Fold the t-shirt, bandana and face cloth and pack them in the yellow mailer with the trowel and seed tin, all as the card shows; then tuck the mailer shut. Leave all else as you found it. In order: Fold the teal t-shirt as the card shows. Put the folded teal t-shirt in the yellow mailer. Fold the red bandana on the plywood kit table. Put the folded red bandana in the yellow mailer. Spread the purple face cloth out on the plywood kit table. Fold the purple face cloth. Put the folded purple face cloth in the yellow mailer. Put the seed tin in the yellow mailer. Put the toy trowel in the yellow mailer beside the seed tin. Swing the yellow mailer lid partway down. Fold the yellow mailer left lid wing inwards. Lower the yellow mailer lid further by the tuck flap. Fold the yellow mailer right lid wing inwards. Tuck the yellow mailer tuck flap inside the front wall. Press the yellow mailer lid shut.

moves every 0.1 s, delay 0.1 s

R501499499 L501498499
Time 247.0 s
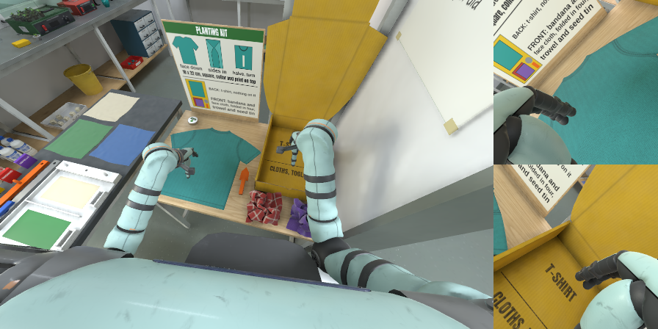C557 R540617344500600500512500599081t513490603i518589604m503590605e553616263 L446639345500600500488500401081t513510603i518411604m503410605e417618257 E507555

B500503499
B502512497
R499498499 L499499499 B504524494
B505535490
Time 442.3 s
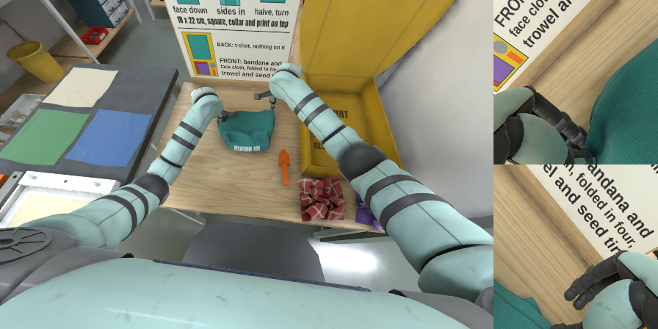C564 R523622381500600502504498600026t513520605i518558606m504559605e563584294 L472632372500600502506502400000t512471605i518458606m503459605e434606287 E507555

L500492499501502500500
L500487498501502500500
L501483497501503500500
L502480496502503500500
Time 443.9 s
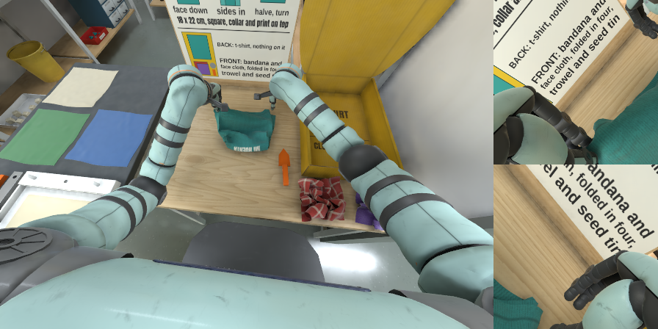C564 R524622381500600502504498600026t513520605i518558606m504559605e563584294 L474605361502599510482510402000t512471605i517458605m503458606e432606286 E507555

L501492492500502500500
hold
L500498498
hold
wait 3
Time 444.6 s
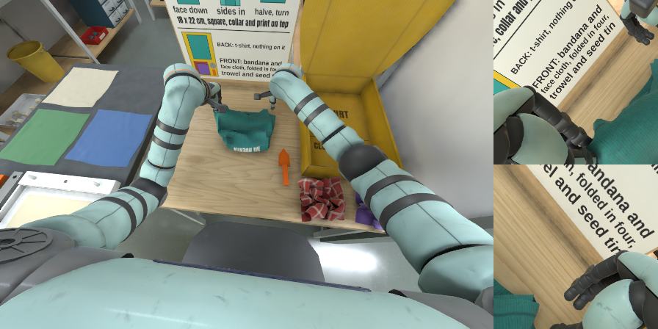C564 R524622381500600502504498600026t513520605i518558606m504559605e563584294 L475603358502599510479511403000t512471605i517458605m503458606e432607286 E507555

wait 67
R500496498
R500493498e496496499 L501499499e497496499
R501490499e492492497 Le495492496
R500487499e491488496 L500499498e494489493
R500485498e491484496 Le494487492
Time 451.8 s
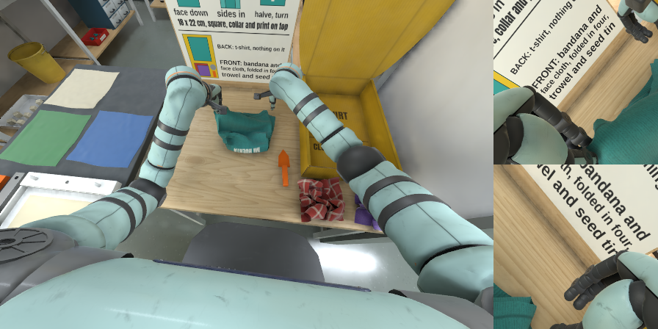C563 R523622381500600502504498600026t513520605i518558606m504559605e562584293 L475604359502599510479511403000t512471605i517458605m503458606e431606285 E507555

R500483498e491481496 Le494484491
R501481499e491478496 Le494482491
R500480499e491476496 Le494481491
R501480498e491475496 Le495480491
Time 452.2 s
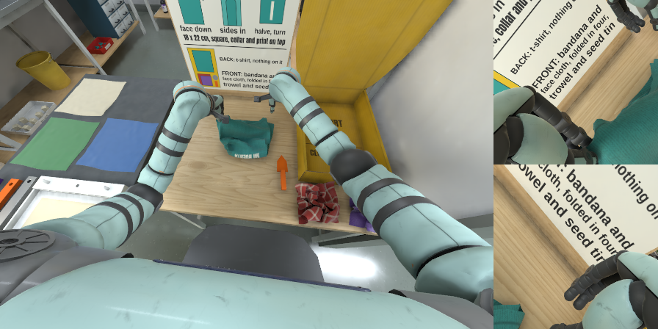C562 R524622386500600502504498600026t513520605i518559606m504559605e559585296 L475612363502599510480511403000t512471605i517458605m503458606e430608285 E507555

R500480498e491474496 Le496479491
R500480498e492473497 Le496479492
R501480499e492474497 Le497480493
R501481499e492475498 L500499499e497480493
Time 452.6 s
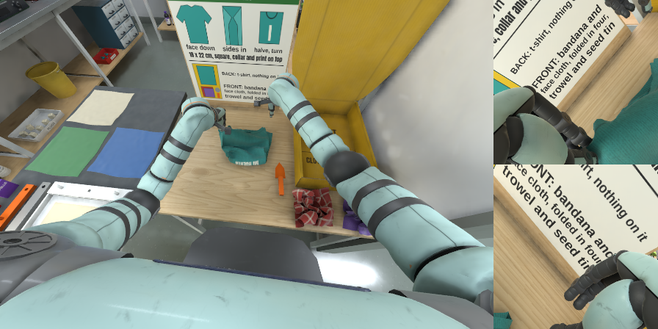C560 R525623390500600502504498600026t513520605i518559606m504559605e556584298 L476622367502599510479511403000t512471605i517458605m503458606e428609285 E507555

R501483499e493477498 L501498499e498482495
R500486498e494480498 Le499485496
R500488498e494484499 L500498499e499488497
R501490499e495488499 Le500491498
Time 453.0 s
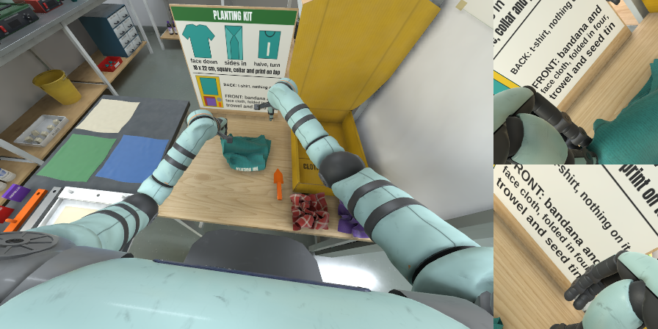C558 R525625393500600502504498600026t513520605i518559606m504559605e553582300 L476630370502599510480511403000t512471605i517458605m503458606e427610286 E507555

R501494499e495493500
Re496497500
hold
hold
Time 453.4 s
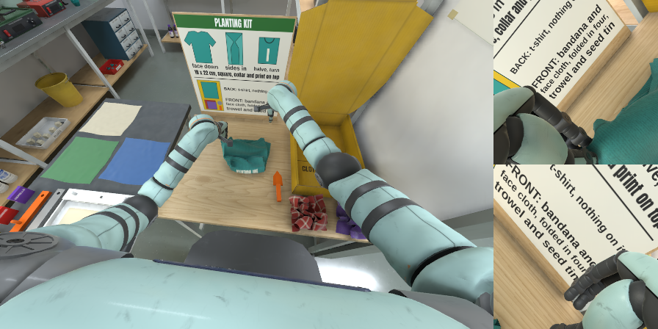C558 R525626394500600502504498600026t513520605i518559606m504559605e551582300 L476633371502599510479510403000t512471605i517458605m503458606e427610286 E507555

hold
R500497495500499500500t500497500i500503500m500503501 L500494496501501500500
R500498492500497500500t500493500i500507500m500507501 L500492493501502500500
R500499490500496500500m500507500 L500491490501502500500
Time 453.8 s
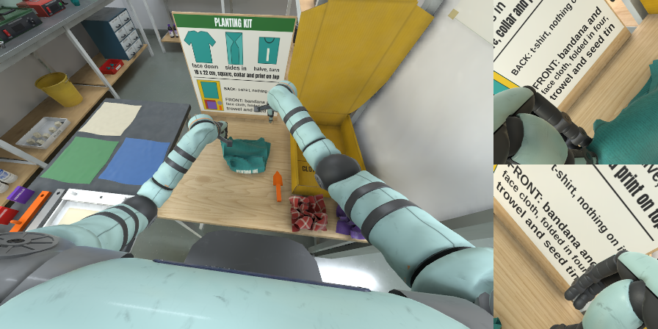C558 R525625392500600502502498600029t513519605i518560606m504560605e551583299 L476632370502599511478511403000t512471605i517458605m503458606e427610285 E507555

R500500488500495501500 L500490487501502500500
R499499486501494501500 L500489486501503500500
R499499485501494500500e510513492 L500489485501504499500
R499500484500493500500e514510493 L499492482501504499500
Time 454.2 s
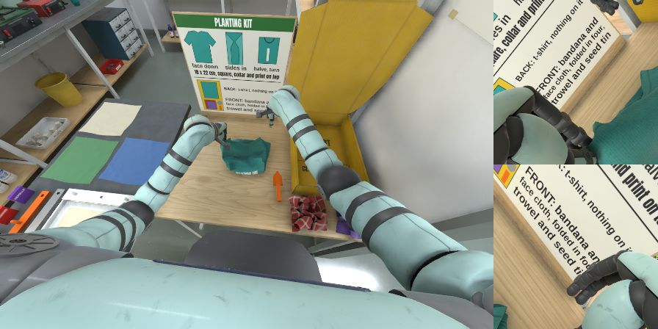C558 R524626388499600502495498600040t512513605i518565606m504566605e554589296 L476629365503599512475513404000t512471605i517458605m503458606e425612282 E507555

R498500484500492500500e516509494 L499494481502504500500
R499501483500492500500e518508494 L499496481502504500500
R499501483500492501500e519506494 L499498481502504499500
R499500485500493501500e518503496 L499498482503503499500
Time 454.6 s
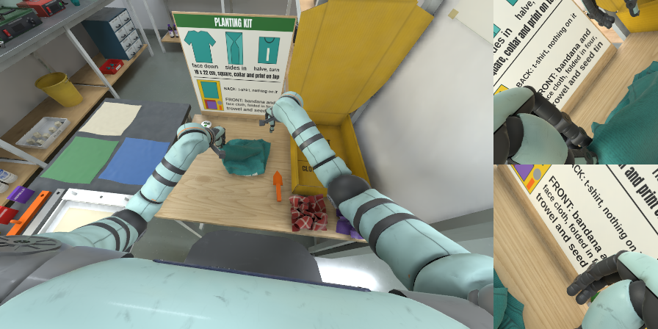C558 R524627381500600503482497598040t512513605i518565606m504566605e561594292 L475627357505599515469516406000t513471605i517458605m503458606e421613277 E507555

R499501485500493500500e518502497 L499498483503503499500
R499500486500494500500e516501497 L499499484502503499500
R499499488500495501500e512501497 L499499486501503499500
R499500490500496501500 L500498488501502500500
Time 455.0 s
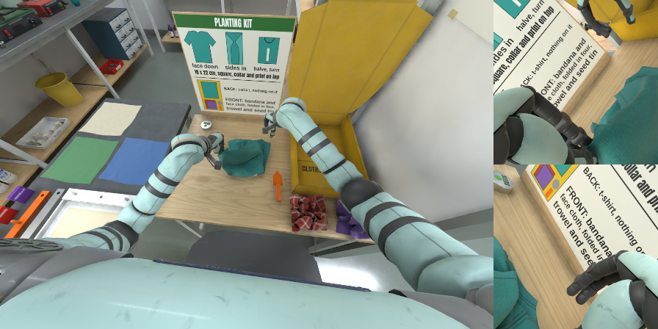C558 R523628375499600503473496596040t512513605i518565606m504566605e569596290 L475627350507598519465520409000t513471605i517458605m503458606e417615270 E507555

R500500493500497500500 L500499490501502500500
R500498496500498500500
R500498498
L500498499
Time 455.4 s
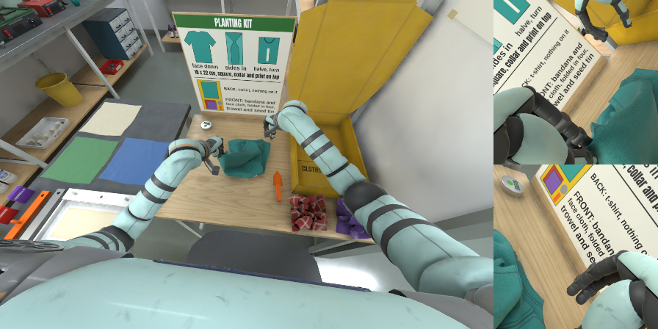C558 R522628373499600504469496595040t512513605i518565606m504566605e571597289 L475627347508598520463521410000t513471605i517458605m503458606e415615267 E507555

hold
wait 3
L500499495
L500499491500502500500
L500498489499503500500
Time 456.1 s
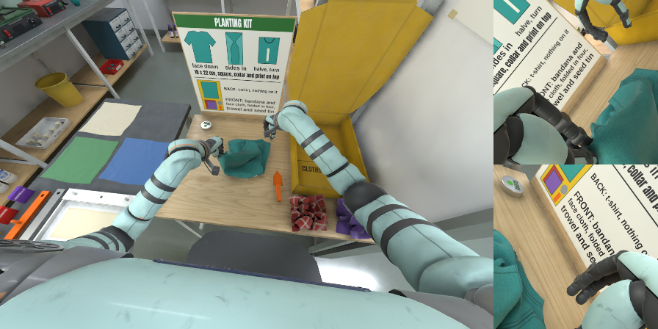C558 R522628373499600503469496595040t512513605i518565606m504566605e571597289 L475627346508598519463521410000t513471605i517458605m503458606e415615267 E507555

L500498487499503501500
L500500485499503501500
L500500483498504501500
L500500482498505501500
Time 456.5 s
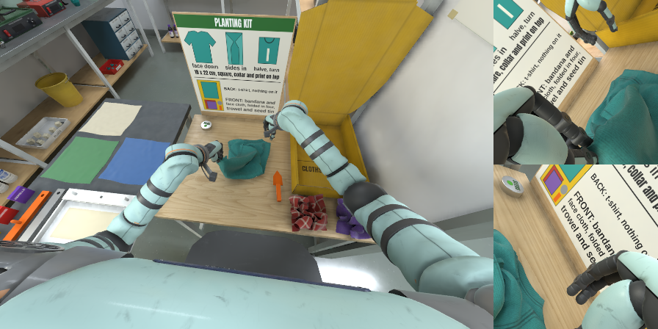C558 R522628373499600503469496595040t512513605i518565606m504566605e571597289 L474627341508598518458519411000t513471605i517458605m503458606e412615264 E507555

L500501481498505501500
L500502480498505501500
L499503480498506501500
L499503481498506501500
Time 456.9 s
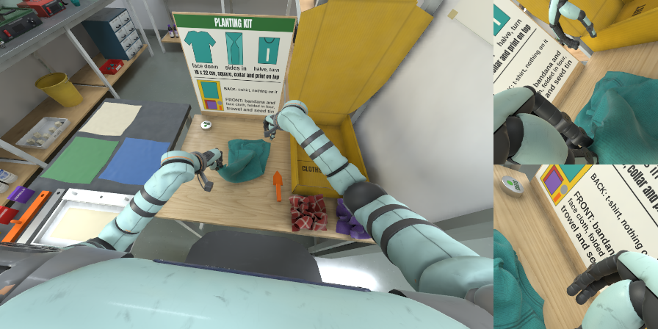C558 R522628373499600503469496595040t512513605i518565606m504566605e571597289 L474628334507599515452516414000t513471605i517458605m503459606e409614260 E507555

L499504482498506501500
L499507482498506501500
L498509482498506501500
L498511483499506501500
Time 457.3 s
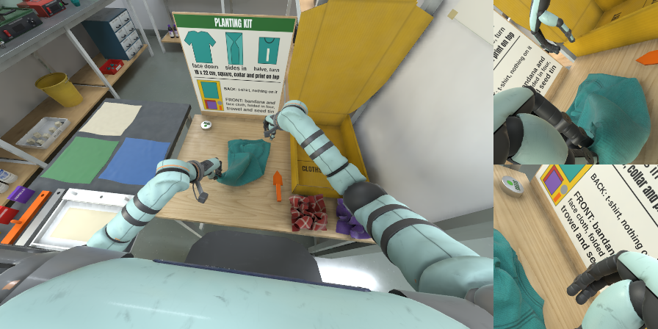C558 R522628373499600503469496595040t512513605i518565606m504566605e571597289 L474631325507599511444513418000t513471605i517458605m503459605e404613255 E507555

L499513484499505501500
L499514486498505501500
L499515487498505501500
L499515488499505501500
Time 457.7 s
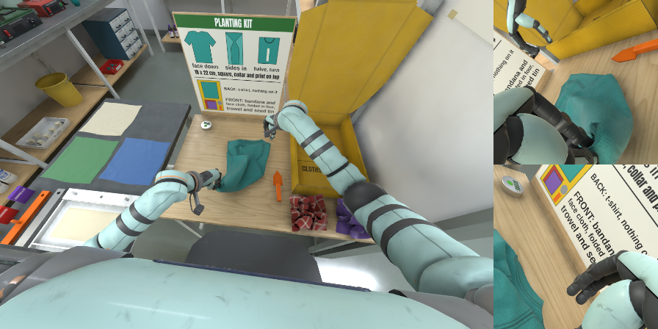C558 R522628373499600503469496595040t512513605i518565606m504566605e571597289 L473636318506599509438511423000t513471605i517458605m503459605e400611250 E507555

L500514489499504500500
L500512491499504500500
L499511492499504501500
L500509494
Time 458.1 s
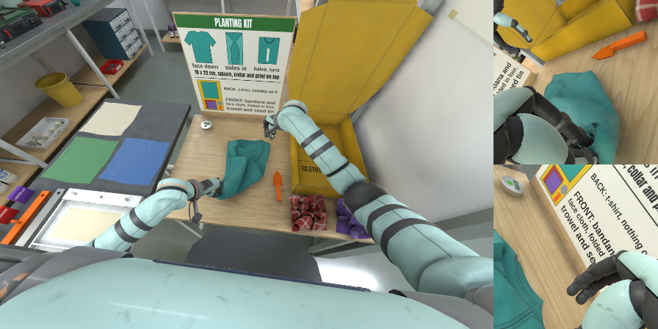C558 R522628373499600503469496595040t512513605i518565606m504566605e571597289 L472644313506600506432508428000t513471605i517458605m503459605e398610247 E507555

L500507495500502500500
L500504497
hold
L501498499
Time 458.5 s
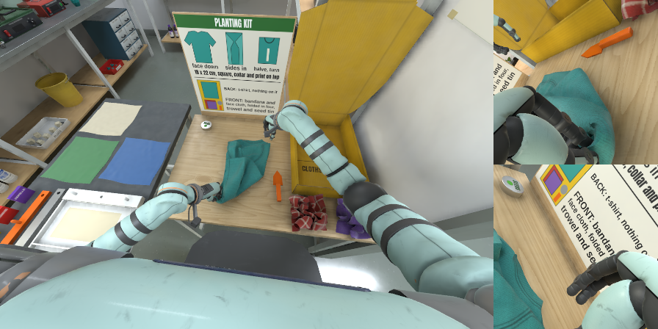C558 R522628373499600503469496595040t512513605i518565606m504566605e571597289 L472648312506600505429508430000t513471605i517458605m503459605e397609246 E507555

hold
hold
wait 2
R497499496500498500500t500502500i500498500m500498500 L500497500
R493499494500496500500 L500495500
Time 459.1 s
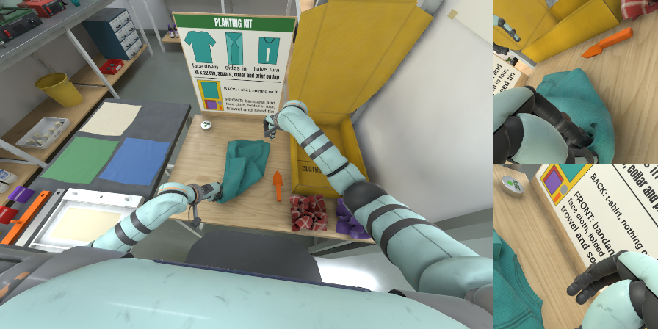C558 R522628373499600503469496595040t512513605i518565606m504566605e571597289 L472648312506600505429508430000t513471605i517458605m503459605e397609246 E507555

R489498493500495500500 L500494500499500501500
R487498492499494500500 L500493500
R485499491499493500500 L500492501
R484500490500492500500e501496503 L500491501
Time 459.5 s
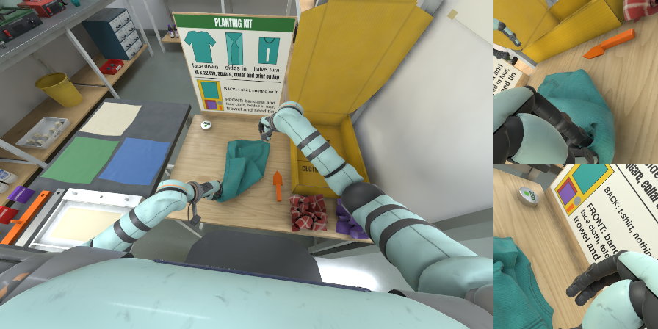C558 R517628370499600502461497592036t513515605i518564606m504564605e570597289 L472646312505600505429507430000t513471605i517458605m503459605e397609247 E507555

R483500490500491500500e504492506 L500490501500500501500
R482500489499490500500e500494506 L500489502
R481501489499490500500e495497504 L500489502499500501500
R480501489499489500500e496495505 L500488502
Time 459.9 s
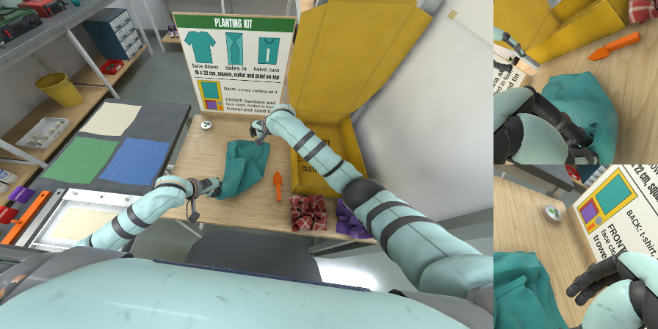C558 R510629366499600502450498586036t513515605i518564606m504564605e571596291 L471642313504600505429506430000t513471605i517458605m503459605e396609249 E507555

R479501489499489500500e498491508 L499487502
R479502489500489500500e495493507 L499488502499500501500
R480502490500488500500 L500488502
R481503491499488500500 L500487502
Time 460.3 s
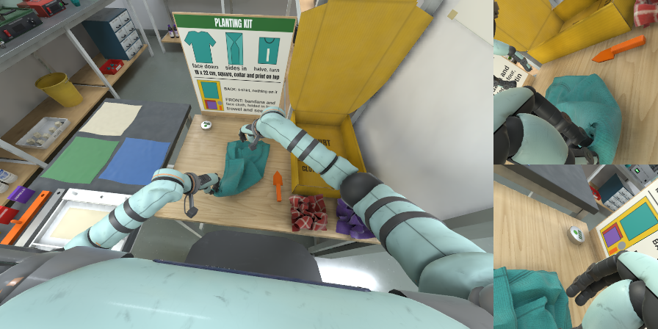C558 R499631361499600501434499575036t513515605i518564606m504564605e569593293 L471637315503600503429504429000t513471605i517458605m503459605e396608253 E507555

R481503492499488500500 L500488502499500501500
R482504492500488500500 L500488502
R484505493500488500500 L500488502
R485506493500487500500 L500489501
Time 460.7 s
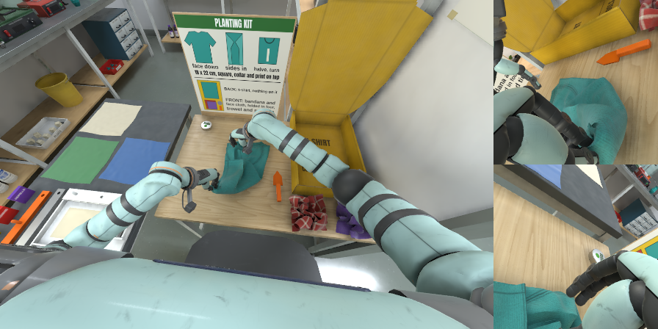C558 R491633358500600500421500561036t513515605i518564606m504564605e564592294 L471632316502600502429502429000t513471605i517458605m503459605e395606257 E507555

R487507494500488500500 L500490501499501501500
R489507495500489501500 L501491501
R491506496500490501500 L501492501
R491505496500492500500 L500492501
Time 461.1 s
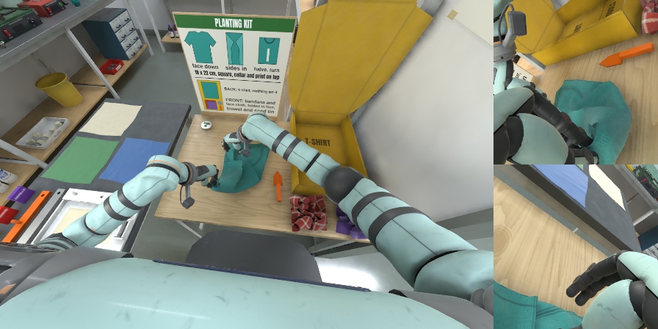C558 R485637356500600500411500546036t513515605i518564606m504564605e558591295 L470628317501600501429501430000t513471605i517458605m503459605e395605261 E507555

R493504497500494500500 L500493500
R495503497500495500500 L500494500500500501500
R498501498500497500500
hold
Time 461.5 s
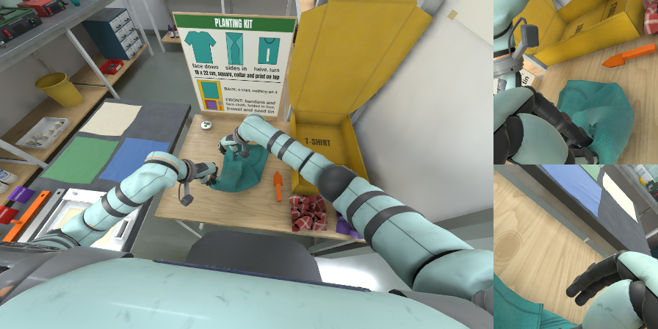C558 R482639355500600499407500538036t513515605i518564606m504564605e554590296 L470626318500600501429501430000t513471605i517458605m503459605e394604263 E507555

R501499499
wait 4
R502498499 L502499499
hold
hold
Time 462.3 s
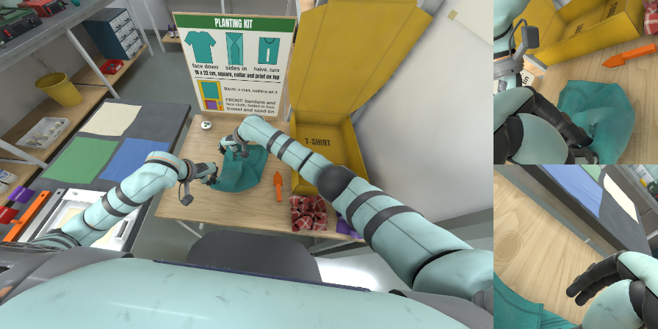C558 R482640355500600499407500537036t513515605i518564606m504564605e554590296 L470626318500600500429500430000t513471605i517458605m503459605e394604264 E507555

L501498498
hold
Rt500503500i500497500m500497500
R500498499501502500500t500504499i500496499m500499499
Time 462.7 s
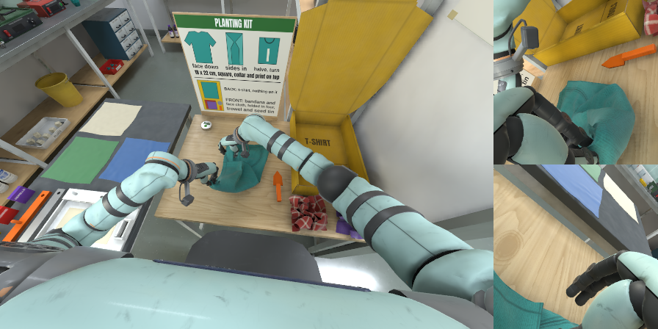C558 R482640355500600499407500537036t513515605i518564606m504564605e554590296 L470626317500600500429501430000t513471605i517458605m503459605e394604264 E507555

R500498499501505500500t500501500i500498500m500499500
R500499499500507500500t500502500i500498500m500499500
R499499500500508500500t500507499i500495499m500497500
R499500500500509500500t500501500i501500500m500498500
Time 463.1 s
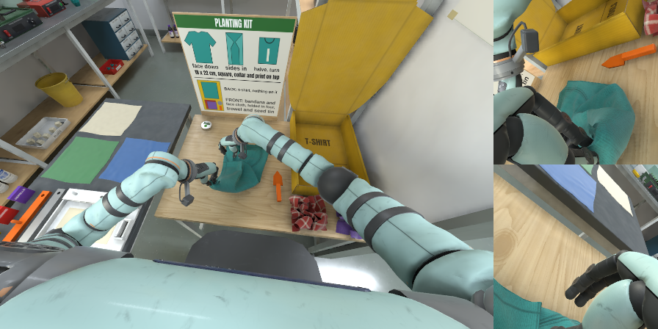C558 R481640355500600500410500543031t513518604i518561605m504562605e554590295 L470626317500600500429500430000t513471605i517458605m503459605e394604264 E507555

R499500500500510500500t500498500i500502500
R498501500500511500500
R498502500501512500500
R499503500501513500500
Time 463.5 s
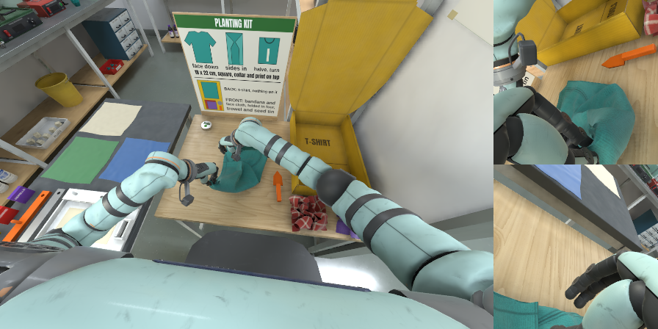C558 R480641356500600500419500559030t513518604i518561605m504561605e554592294 L470626317500600500429500430000t513471605i517458605m503459605e394604264 E507555

R499504500500514500500
R498505500500514500500
R498506499501514500500
R499506499501515500500e495501498
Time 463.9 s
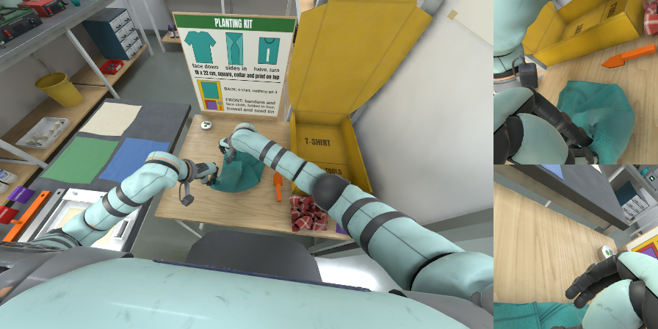C558 R479643356500600500431500573030t513518604i518561605m504561605e551594292 L470626317500600500429500430000t513471605i517458605m503459605e394604264 E507555

R499507500500515500500e496497502
R499508500500515500500e494496502
R499508499500514500500e493497502
R499506499501513500500e492495502
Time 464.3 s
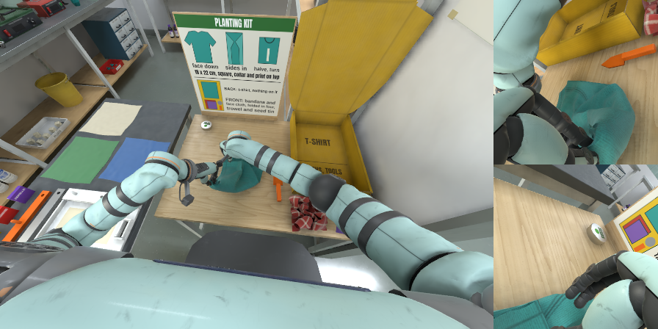C558 R478648357500600500453500588030t513518604i518561605m504561605e549594292 L470626317500600500429500430000t513471605i517458605m503459605e394604264 E507555

R499508499501512500500e491495501
R499509499501509500500e491496501
R500509499500505500500e492498500 Lt500486495i499509496m501503498
R500509499500504500500e492498500 Lt500489497i500507497m501502499
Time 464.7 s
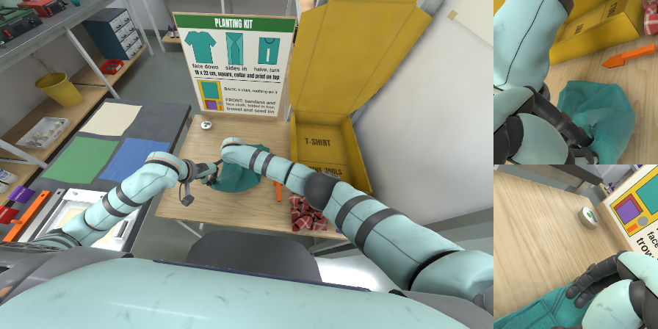C558 R478652357500600500466500594030t513518604i518561605m504561605e546592293 L470626317500600501429501430000t513471605i517458605m503459605e394604264 E507555

R500510499500504499500e492496499 Lt500490497
R500510499500503500500e491497500
R500507499500503500500e493497500 Lm500502499
R501505499e494497500
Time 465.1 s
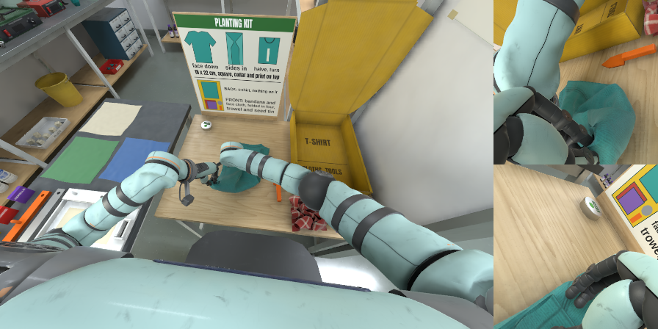C558 R477657357500600500472500596030t513518604i518561605m504561605e542591293 L470626317500600500429500430000t514471605i519458605m504459606e394604264 E507555

R501505499501501500500e495498500
hold
hold
hold
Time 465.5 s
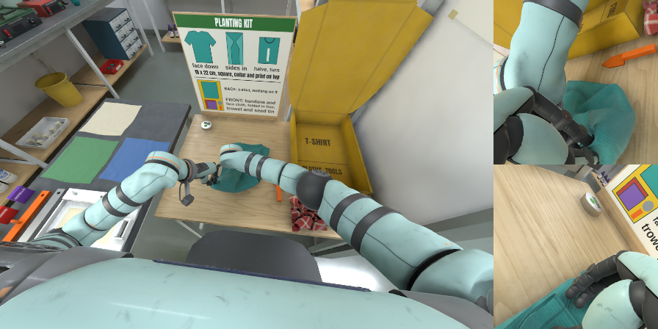C558 R477659357500600501473500596030t513518604i518561605m504561605e541590293 L471626317500600500429500430000t514471605i519458605m503458606e394604264 E507555

R501498498t500501500i500499500
R501498497t500505500i500495500m500496500e501497502
R501498496e501496503
R501498496t500504500i500495500m500496500e502497503
R502498497t500504500i500495500m500496500e502497503
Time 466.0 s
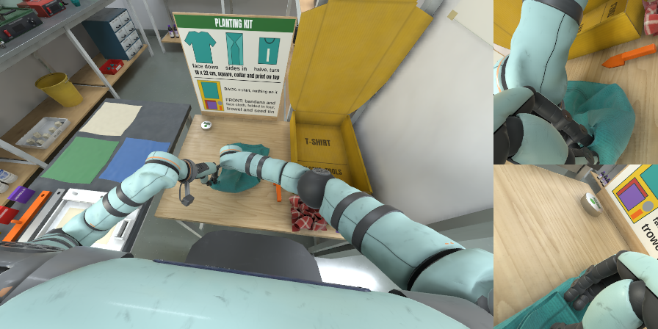C558 R477659356500600501473500596024t513521604i518557605m504558605e541589293 L470626317500600500429500430000t514471605i519458605m503458606e394604264 E507555

R502498497i500495500m500496500e502497503
Rt500503500i500495500m500496500e501497503
R501499497t500504500i500495500m500496500
R502498496t500504500i500495500m500496500e501497503
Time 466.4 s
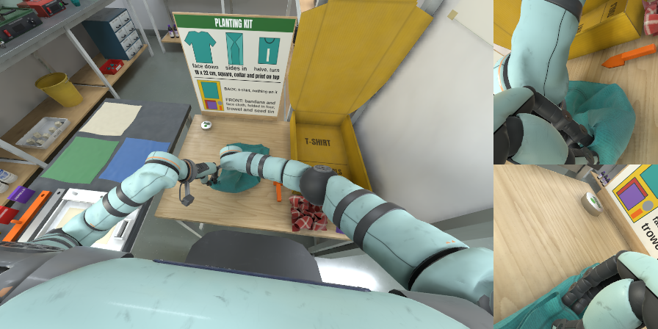C558 R478659355500600501473500596015t513525604i518551605m504553605e542588295 L470626317500600500429500430000t514471605i519458605m503458606e394604264 E507555

R502498496t500504500i500495500m500495500e501495504
Rt500504500i500494500m500495500e501496503
R502499497t500504500i500494500m500495500
Rt500504500i500494499m500495500
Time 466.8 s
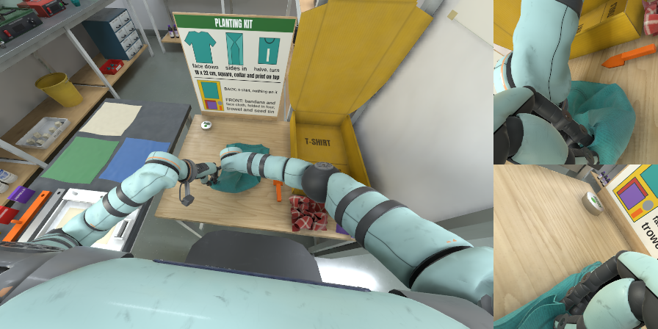C558 R478659354500600501473499596004t513530604i518545606m504547605e544587296 L471626317500600500429500430000t514471605i519458605m503458606e394604264 E507555

Rt500505500i500494498m500495500
Rt500506500m500495500
Rt500507500m500495500
Rt500506498m500499499
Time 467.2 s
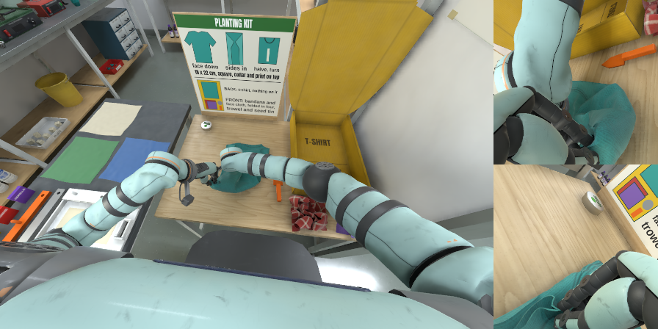C558 R478659354500600501473500596000t513531606i518543606m504542606e544587296 L470626317500600500429500430000t514471605i519458605m503458606e394604264 E507555

Rt501512496i499491497m500497498
Rt502516494i498488495m500495497
Rt502517494i498488495
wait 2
R500496499e499496503
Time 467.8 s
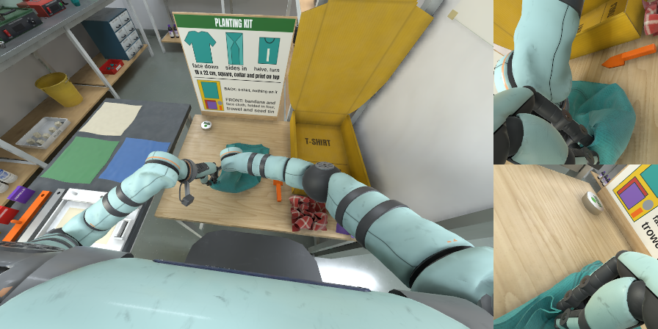C558 R478659354500600501473500596000t512532606i519542606m503540605e544587296 L470626317500600500429500430000t514471605i519458605m503458606e394604264 E507555

R501493499e501493505
R502492498e503494504 L500499500
R502491498e504496503
R502491498e505497504
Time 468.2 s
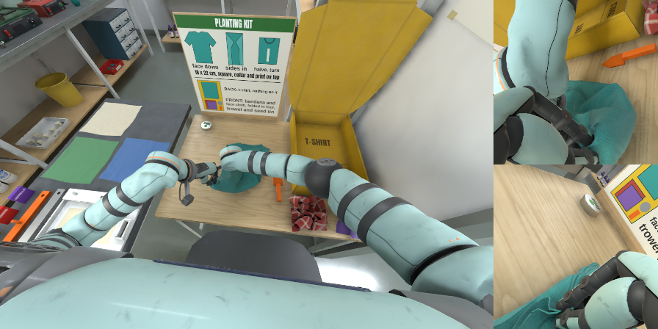C558 R478657354500600501473500596000t513532606i519542606m503540605e545585297 L470626318500600500429500430000t514471605i519458605m503458606e394604264 E507555

R502490497e506497504 L501498500500499500500
R502489497500499500500
R503487497 L500499500t500489497
R504487496500498501500 L499500500t500488497i498509497m500503498
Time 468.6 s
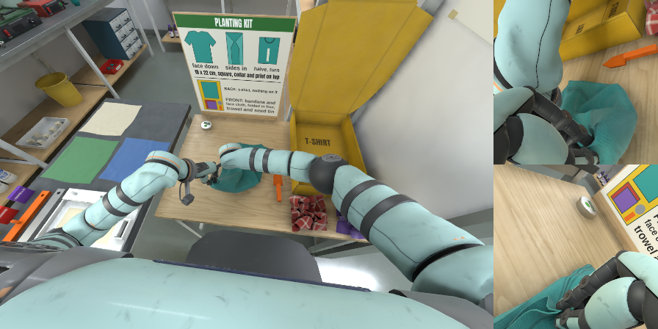C558 R479653353501600500474500596000t513532606i519542606m503540605e547583299 L471626318500600500429501429000t514471605i519458605m503458606e395604264 E507555

R504487496 L499500501t500486496
R505486495 Li498510496m500505498
R507485494 L499501501t500485495i498511496
R507486494500496503500 L498501501t501484494i499512495m501505497
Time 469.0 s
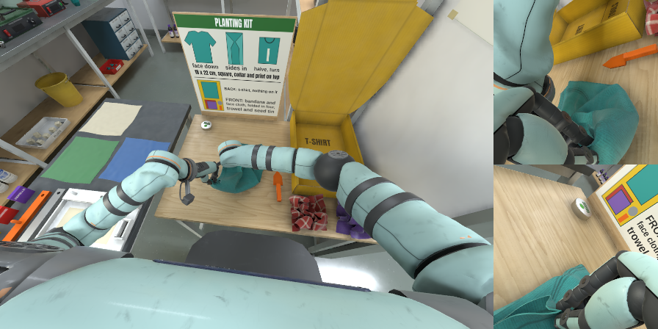C558 R480648352503600500475501597000t513532606i519542606m503540605e550582300 L471626318500600501429501430000t513470605i518457606m503458606e395604264 E507555

R508486494 L497502501i499512495
R509485493 L496503502m500505497
R509485492500493506500 L496504503498498500500
R509485490
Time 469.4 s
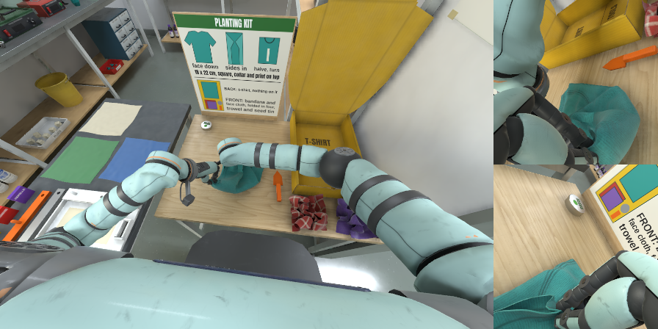C558 R483644350507600500477502597000t513532606i519542606m503540605e553580302 L471625318500600502428502431000t512471605i516459605m504458605e395604264 E507555

R510485489501491509500 L493506504
R511485488501488511500 L492508505
R501499499500500500500 L501499499500500500500
R500499502 L500500500
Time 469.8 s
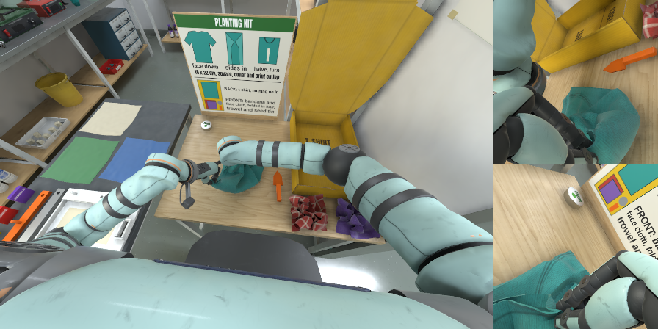C558 R485642347511599495482507598000t513532606i519542606m503540605e555579302 L471624317497600507427503432000t512471605i516459605m503459605e395604264 E507555

hold
hold
hold
hold
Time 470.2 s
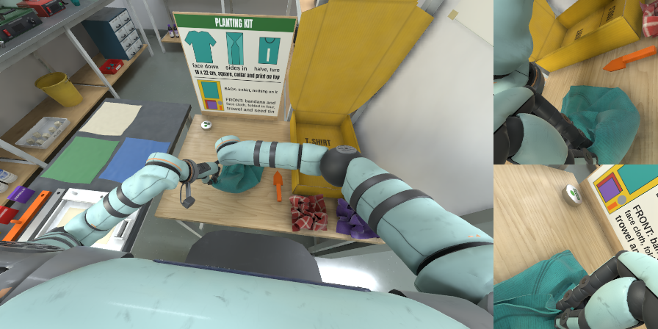C558 R485642348512599497481505598000t513532606i519542606m503540605e554579302 L472624317499600505427503432000t512471605i516459605m503459605e395604264 E507555

hold
R500498498
hold
R501498500
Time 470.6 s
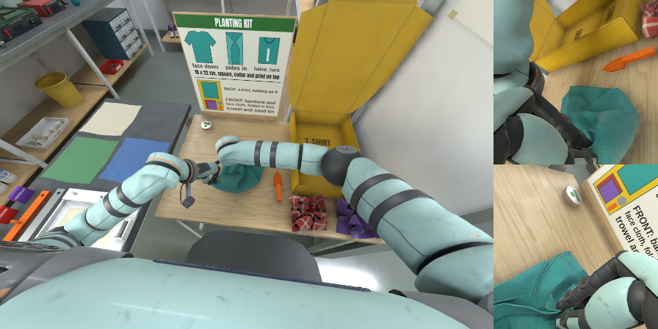C558 R485642348511599497481505598000t513532606i519542606m503540605e554579302 L472624317499600505427502432000t512471605i516459605m503459605e395604265 E507555

R502498502501498503500 L500499498
R502498505 L499500498499499499500
R502499506500497503500 L498501497
R502498507500497504500 L497501497
